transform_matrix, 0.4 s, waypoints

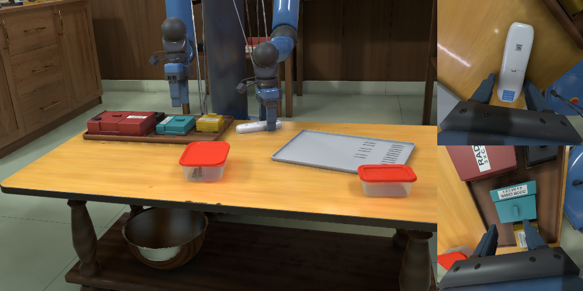R 408 -286 106, 11 -2 -99, -85 52 -11, 54. L 478 -21 16, 0 0 -100, -100 2 0, 62. Base. Camera 1857 -481 505, -91 19 -36, 23 97 -6
right matrix: -0.520 -0.847 0.115 0.408 -0.853 0.521 -0.020 -0.286 -0.043 -0.108 -0.993 0.106; gripper: 0.054
left matrix: -0.018 -1.000 -0.003 0.478 -1.000 0.018 0.003 -0.021 -0.003 0.003 -1.000 0.016; gripper: 0.062
base: 0.000 0.000 0.000

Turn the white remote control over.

right matrix: -0.520 -0.846 0.115 0.407 -0.853 0.521 -0.020 -0.286 -0.043 -0.108 -0.993 0.106
left matrix: -0.017 -1.000 -0.001 0.477 -1.000 0.017 0.001 -0.021 -0.001 0.001 -1.000 0.015; gripper: 0.022
